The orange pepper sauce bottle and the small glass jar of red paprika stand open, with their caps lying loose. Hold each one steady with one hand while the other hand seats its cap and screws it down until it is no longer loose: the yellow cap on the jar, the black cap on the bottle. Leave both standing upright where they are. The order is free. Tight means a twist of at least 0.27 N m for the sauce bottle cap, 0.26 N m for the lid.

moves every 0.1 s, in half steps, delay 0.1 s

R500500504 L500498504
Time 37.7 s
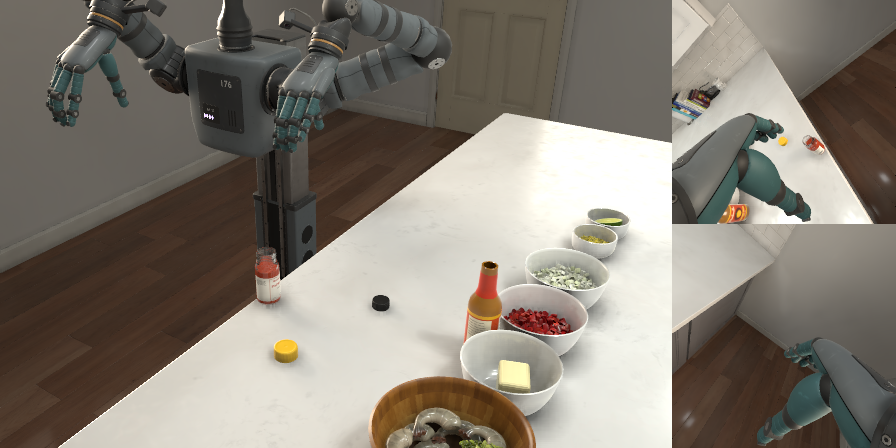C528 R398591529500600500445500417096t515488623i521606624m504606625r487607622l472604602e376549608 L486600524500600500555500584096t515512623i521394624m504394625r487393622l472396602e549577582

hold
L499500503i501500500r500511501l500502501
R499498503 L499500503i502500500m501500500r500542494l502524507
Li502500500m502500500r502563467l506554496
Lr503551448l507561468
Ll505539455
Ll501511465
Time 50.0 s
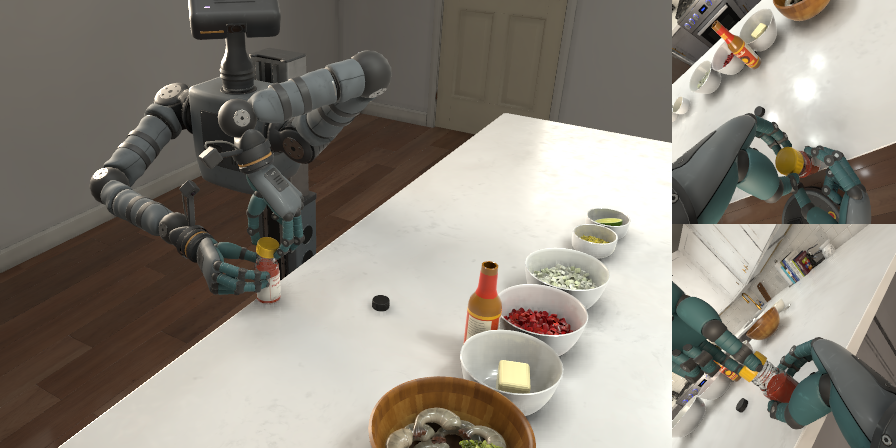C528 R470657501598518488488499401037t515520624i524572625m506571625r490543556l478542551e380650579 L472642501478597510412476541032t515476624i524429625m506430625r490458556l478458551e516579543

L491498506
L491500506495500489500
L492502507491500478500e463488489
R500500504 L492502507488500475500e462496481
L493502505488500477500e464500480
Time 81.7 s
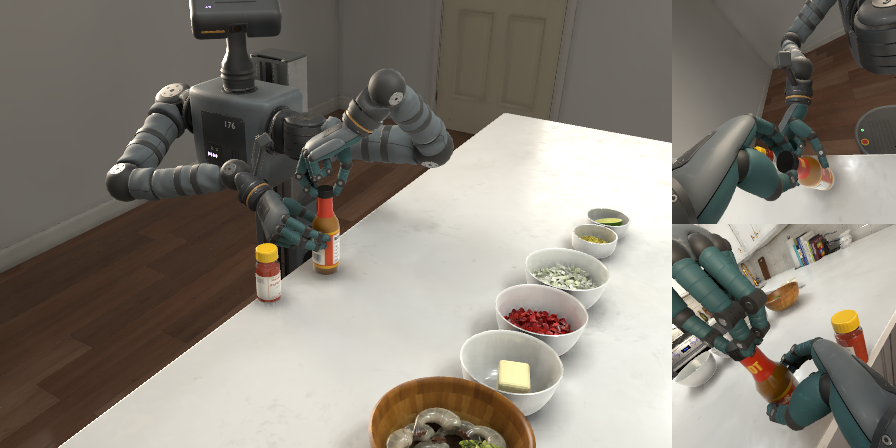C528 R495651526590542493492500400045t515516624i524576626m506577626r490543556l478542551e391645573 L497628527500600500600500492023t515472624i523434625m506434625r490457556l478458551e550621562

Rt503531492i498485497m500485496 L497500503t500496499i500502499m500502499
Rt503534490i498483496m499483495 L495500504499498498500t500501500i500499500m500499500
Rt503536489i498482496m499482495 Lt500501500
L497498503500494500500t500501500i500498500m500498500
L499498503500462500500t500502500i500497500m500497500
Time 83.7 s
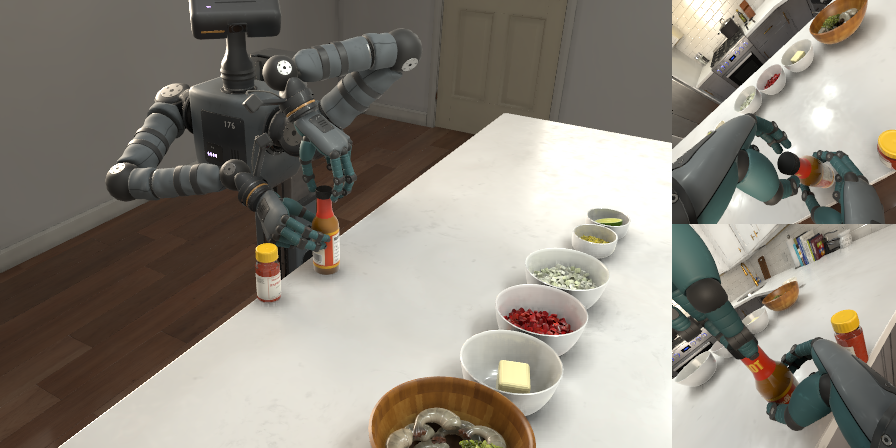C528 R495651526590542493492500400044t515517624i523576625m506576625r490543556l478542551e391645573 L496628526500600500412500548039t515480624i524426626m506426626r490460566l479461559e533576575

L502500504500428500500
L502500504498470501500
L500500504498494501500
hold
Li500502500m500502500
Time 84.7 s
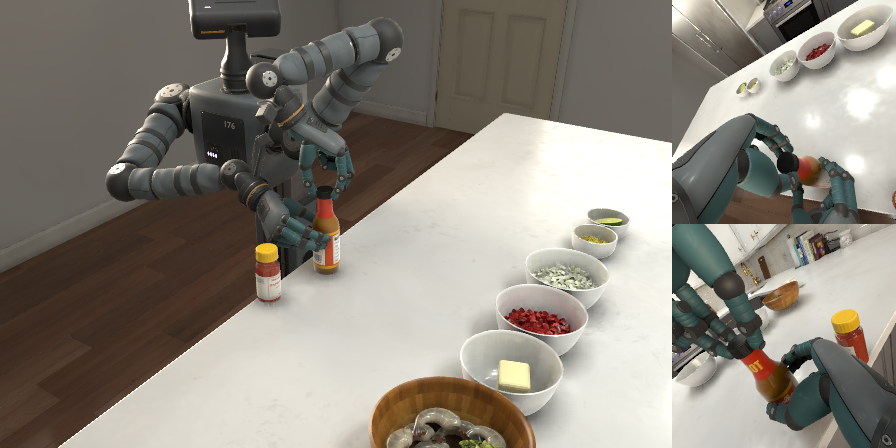C528 R495651526590542493492500400044t515517624i523576625m506576625r490543556l478542551e391645573 L497628526500600500400500508025t515474625i524435626m506435626r490460566l479461560e523570568

Lt502476492i498512496m500509495r500500497l501499498
Lt504464486i497516494m500514493l501500497
L499498503500502500500t504465486i497518494m500515493r500500497l501499497
L499498503500526500500m499516493r500500497
L499498503500560500500t504466486i498519493r500500497l500500498
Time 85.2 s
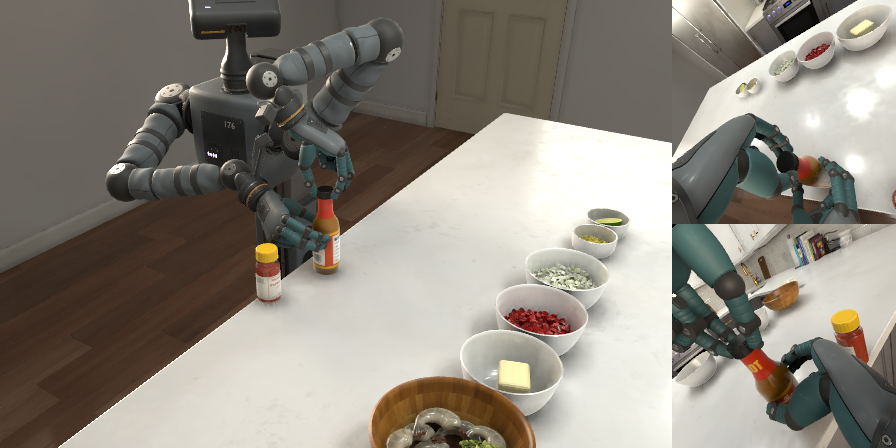C528 R495651526590542493492500400044t516517624i523576625m506576625r490543556l478542551e391645573 L496628526500600500401500511022t515472625i523436626m506435625r490460563l479460556e523570568

L500498504500580500500r500500497l500500498
L500498504500586500500r500500497l500500498e568564520
L497498503500586500500e563564533
L495500504500586500500r500499498l500499498e559570534
L495500504500586500500e556578536
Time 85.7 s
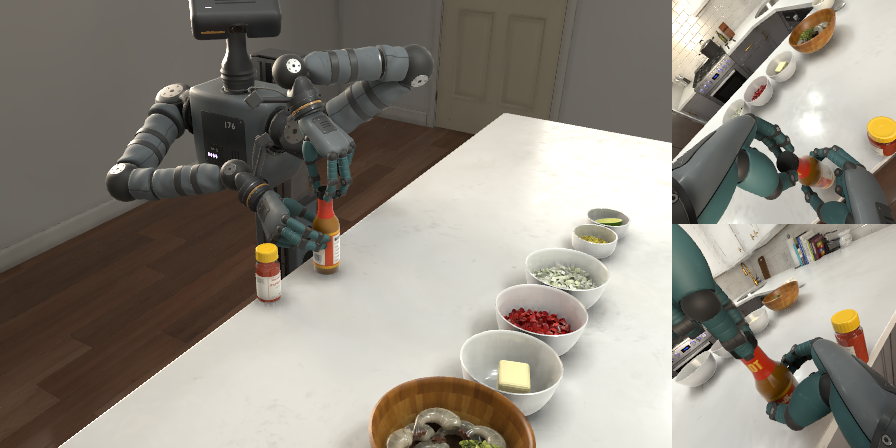C528 R495651526590542493492500400044t516517624i523576625m506576625r490543556l478542551e391645573 L496629526500600500435500576021t515472624i525436626m505435625r490460559l479460553e539584574

L497500503499586498500e550590527
L500500504499572498500r499499499l500499499
L498498505500552500500
L497498503500540500500
L497500503499536498500t499467486i496519493r500499499l500500499
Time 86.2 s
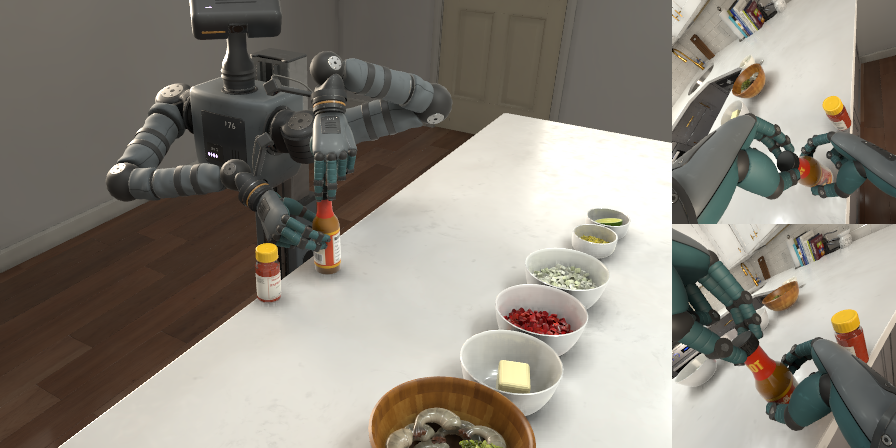C528 R495651526590542493492500400044t516517624i523576625m506576625r490543556l478542551e391645573 L496629526500600500495500600021t519472624i525436626m505437625r490459557l478458552e550604579

L500500504499528498500
L500498504500520500500t496467486m501513494r500499499
L500498504500514500500
L497500503500512500500t494467486i496520492r500499500
L497500503500512500500
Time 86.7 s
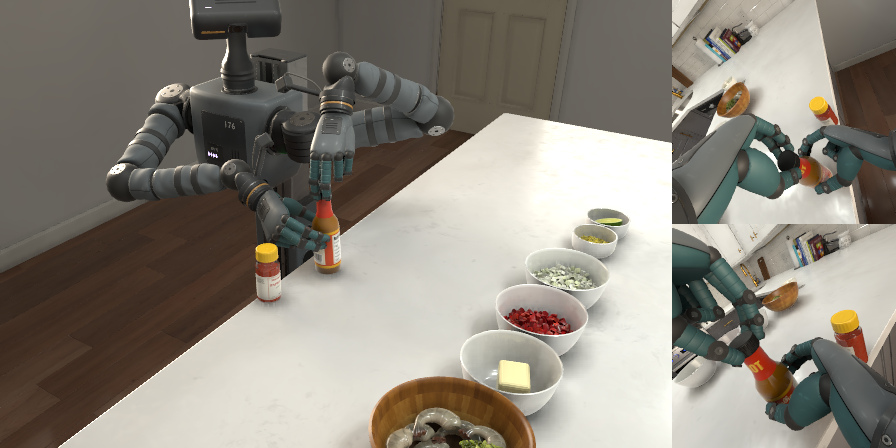C528 R495651526590542492491500400044t516517625i523575625m506575625r490543556l478542551e391646573 L496629526500600500515500599020t521472624i525436626m505437625r490458556l478458551e552611579

Rt500536488 L500500504500512500500
L500500504500512500500t493467486
L499498503500512500500
L497498503500514500500t491467486
L497500503500514500500
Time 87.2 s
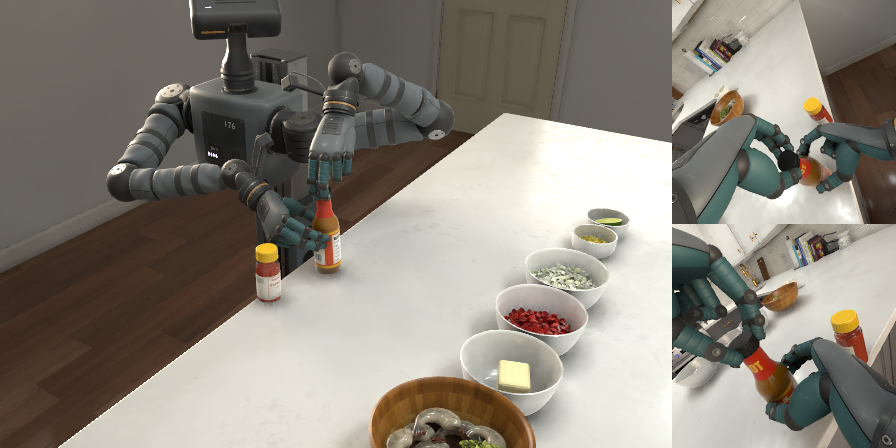C528 R495651526590542492491500400044t516516624i523575625m506575625r490543556l478542551e391646573 L496629526500600500525500597021t521472624i525435626m505437625r490457556l478458551e552613579

L498500505498514501500
L500498504500514500500
L500498504500512500500t489467486
L499500503500512500500
L497498503500514500500
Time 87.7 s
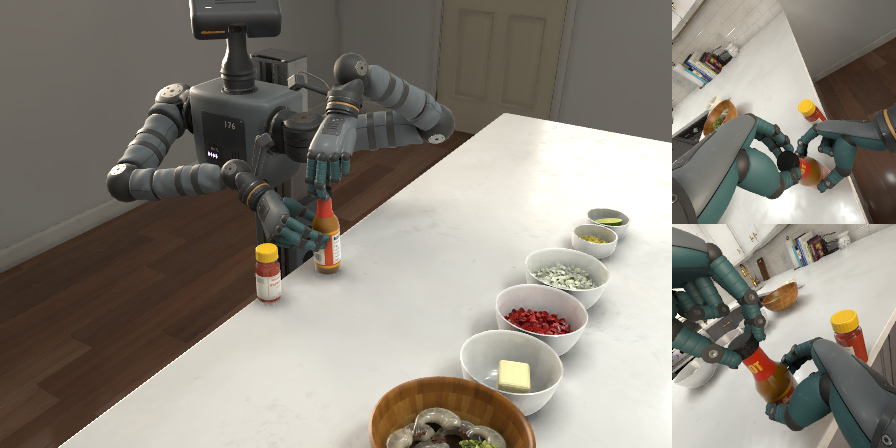C528 R495651526590542492491500400044t516516624i523575625m506575625r490543556l478542551e391646573 L496629526500600500535500594021t521472624i524436626m505437625r490457556l478458551e553615580

Rt499537489i499484497m500484496 L497498503500514500500
L500498504500514500500t488467485i497519493
L500498504500514500500
L499498503498510501500t487467485
L497498503
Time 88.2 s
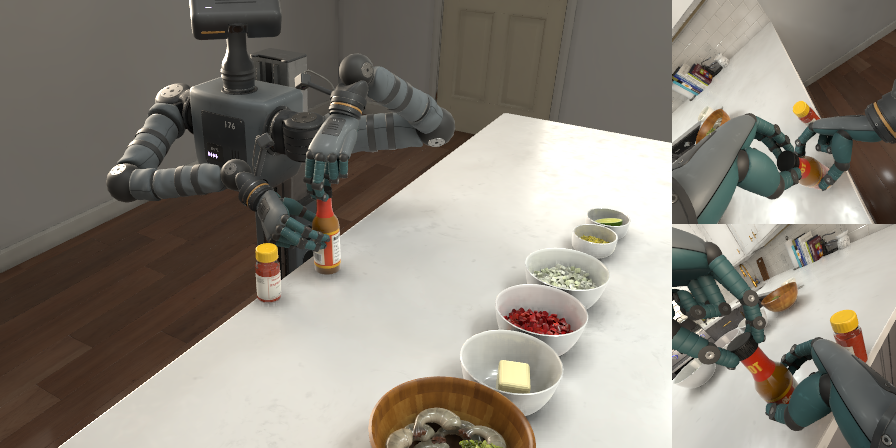C528 R495651526590542492491500400044t516516625i524575625m507575625r490543556l478542551e391646573 L496629526500600500545500589021t521472624i525436626m505437625r490457556l478458551e553617579

hold
hold
Rt498533491i499486497m499486496 Lt494469488i496517494m500512495
R500500504498496501500t499516497i500493499m500493499 Lt495486496i498508498m501506498
Rt500499500i500501500m501500500 L499498503500502500500t500501500i501500500m501500500
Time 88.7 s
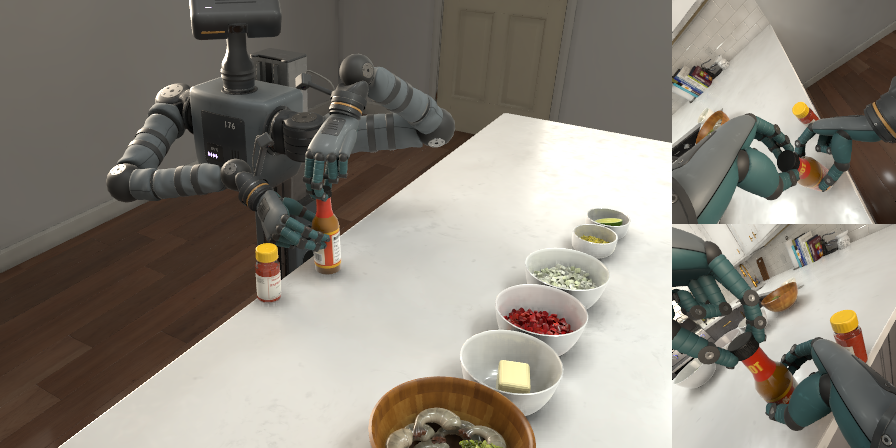C528 R495651526590542492491500400044t516516625i524575625m506575625r490543556l478542551e391646573 L496629526500600500545500589021t517472624i524435626m505437625r490457556l478458551e553617579

Rm500501500 L499500503500496500500i501499500m500499500
Rt500499500i500502500m500502500 L499500503500474500500t498501500i501499500m500498500
Rt500499500i500502500m500502500 L500498504500452500500t498501500i500498500m500497500
Rt500497500i500504500m500504500 L500500504500440500500t499503500i500496500m500496500
R494498502t499492499i500509500m500509500r500500503l500498504 L499500503500442500500t499508499i499491499m500490500r500501502l501501504e490456491
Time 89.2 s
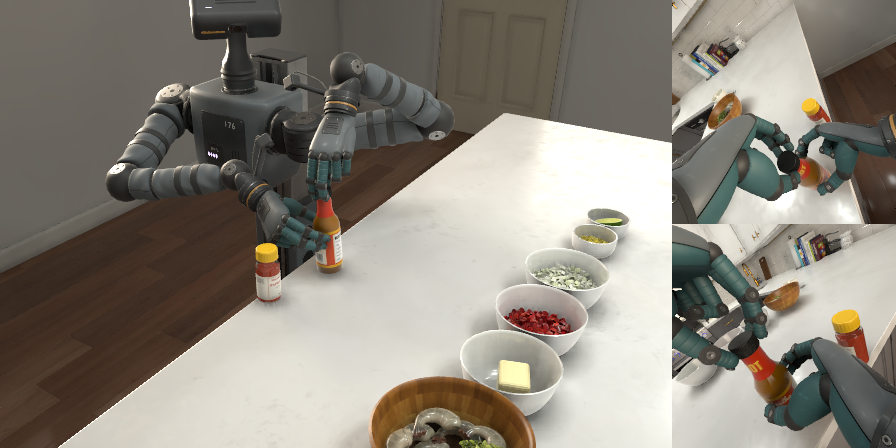C528 R495651526590542493493499400050t517513625i524578625m507578625r490543556l478542551e391645573 L496629527500600500521500598028t517476625i525433626m505433625r490457556l478458551e552613580

R474496504t499490499i500512500m500512500r500499504l500499503 L501500502500464500500t499509499i499490499m500489500r500502506l500501503
R451492507500502500500t499493500i500508500m500508500r500498507l501498506 L503500501500486500500t499506500i499493500m501493500r500501504l501502506
R443490514t499497500i500503500r500499504l501500503 Lt499502500i499497500l500501503
R448490526r500501503l500500503 L500498504r500500502l500500503
R465492536t500501500r500500502l500500502 Ll500500502
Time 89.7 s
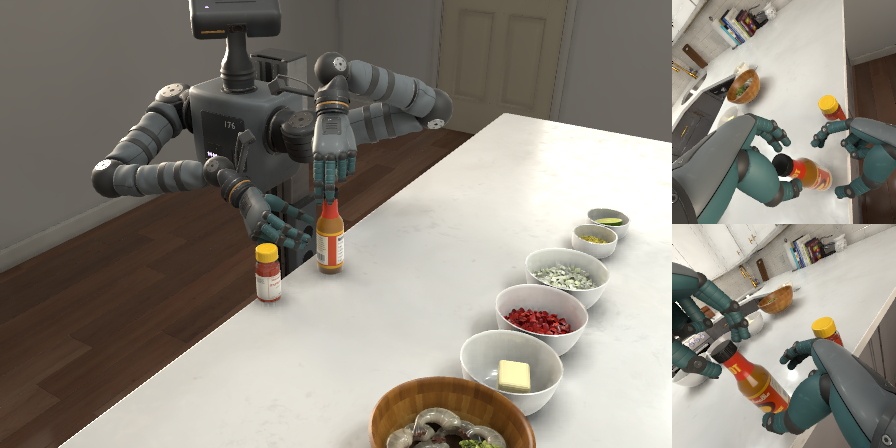C528 R485650528590542492491500400070t515504624i524589625m507589625r490541563l479540557e383644576 L496629526500600500499500600046t516484624i524423625m506423625r490459561l478461556e551607579

R485494538r500500502 Lr500500502
R496496528 Lr500500502l501500502
Rr500499501l501500501 Lr500500502
Rr500499501 Lr500500502l501500501
hold
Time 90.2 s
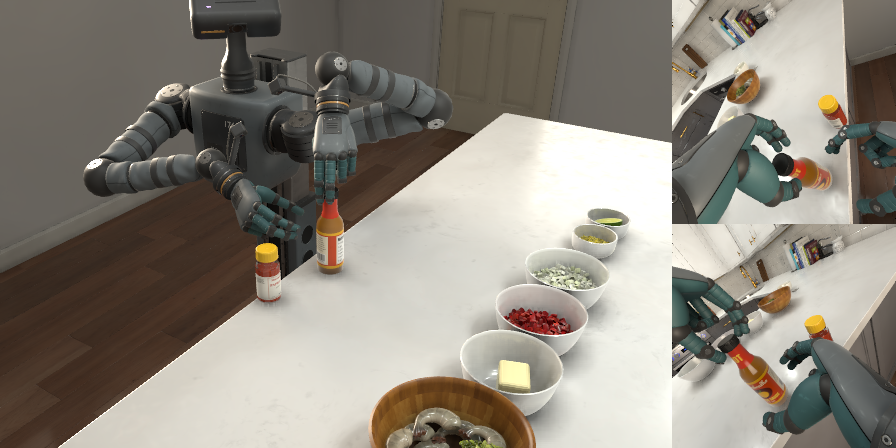C528 R482649534590542492492500400070t515505624i524589625m507589625r490541565l479540559e377645579 L497629526500600500499500600046t515484624i524423625m506423625r490459564l479460559e551607580

Rr500500501 Lr500501501
hold
Lr500501501
hold
hold
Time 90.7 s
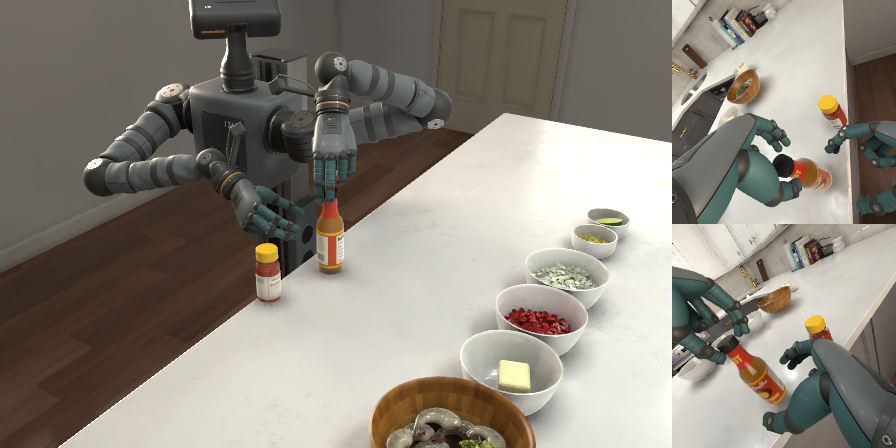C528 R482649534590542492492500400070t515505624i524589625m507589625r490540566l479540559e377645579 L496629526500600500499500600046t515484624i524423625m506423625r490460566l479461559e551607579

hold
hold
L506498504
L510500504
L509500505
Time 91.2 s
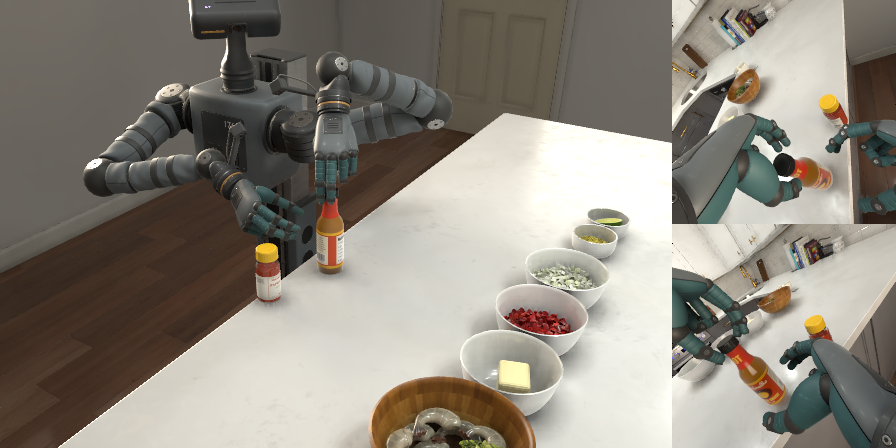C528 R482649534590542492492500400070t515505624i524589625m507589625r490540566l479540559e377645579 L497629526500600500499500600046t515484624i524423625m506423625r490460566l479461559e551608580

hold
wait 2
Lt500495500i500505500m500505500
Lt500489500i500511500m500511500
Lt500488500i500512500m500512500
Lt500496500i500501500m500501500
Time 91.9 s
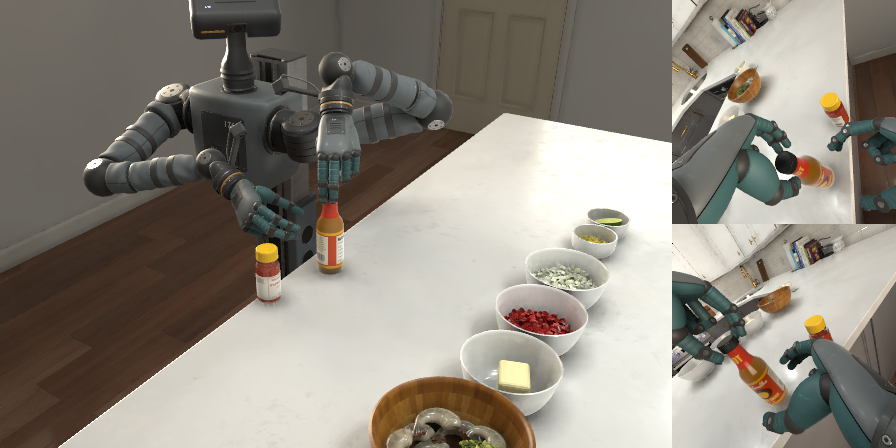C528 R482649534590542492492500400070t515505624i524589625m507589625r490540566l479540559e377645579 L498629527500600500499500600037t515479624i524428625m506428625r490460566l479461559e552608581

Lt500498499i500500499m500501499r500500499
Lt500492498i499502499m500504498r500500497l500500498
Lt501487497i499508499m500508498
Lt500491498i499506499m500506498r500500497l501500497
L501488497t500491498m500507498r500500497
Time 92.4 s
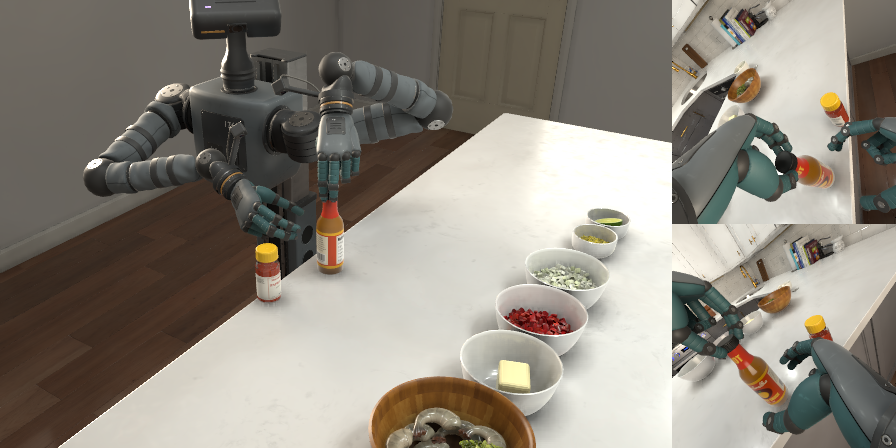C528 R482649534590542492492500400070t515505624i524589625m507589625r490540566l479540559e377645579 L498629527500600500499500600024t515472624i523434625m506432625r490460564l479461558e552608581

L508468488500496500500i500504499r500500497l501500498
L521460472500490500500t501490497r500500497l500500498
L538468454498488501500t501490498r500500497l500500498
L552480442498488501500t501489497i499505499l500500498
L558490440499488498500t501487497m499508498r500499498l500499498
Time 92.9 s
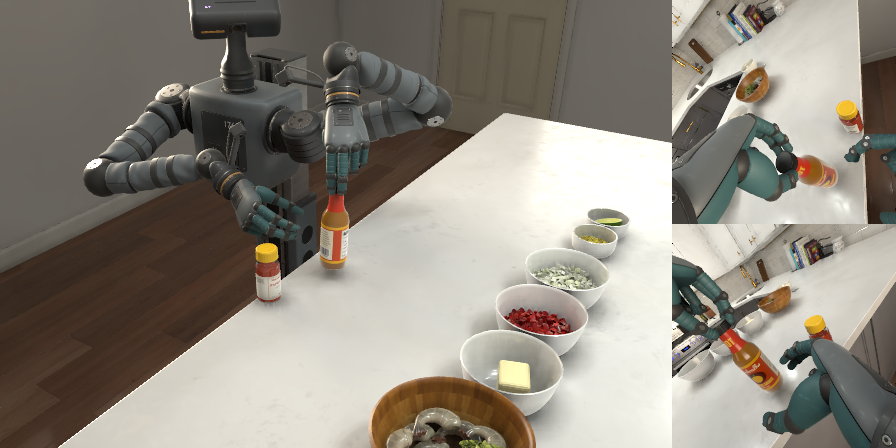C528 R482649534590542492492500400070t515505624i524589625m507589625r490540566l479540559e377645579 L503623520500600500493500600024t516472624i524434625m507433625r490460560l479460554e551606578

L558496440499488498500t501485496i499506498m499509497r500499498l500499498
L555498439497490499500
L555500439497488499500t501484496i499508498m500510497r499499499l500499499
L557500438497488499500l500499499
L557500438499488498500
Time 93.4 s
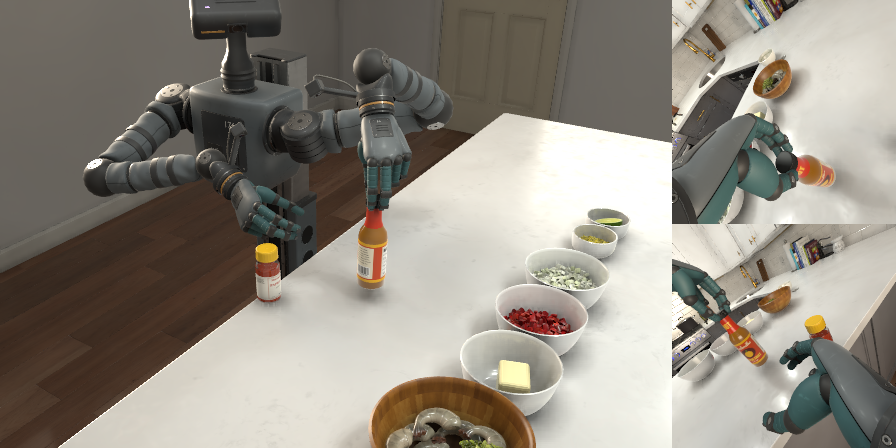C528 R482649534590542492492500400070t515505624i524589625m507589625r490540566l479540559e377645579 L519622502500600500482500598023t516472624i523435625m506433625r490459557l479459552e550605574

L557498438497488499500r500498499
L558498440498488501500
L558498440498488501500
L557496438497488499500
L555496439497488499500
